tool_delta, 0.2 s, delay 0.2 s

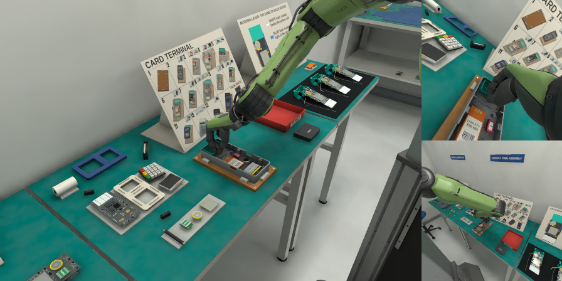R 24 589 804, -1 100 2, -78 -2 62, 0, tips 15 41 124, 24 54 125, 6 54 125, -10 43 56. Base. Camera 1443, 0 57 82, 100 0 0

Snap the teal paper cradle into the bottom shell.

R500500500500500500504t500497500i500502499m500503500r500498502 B500500500
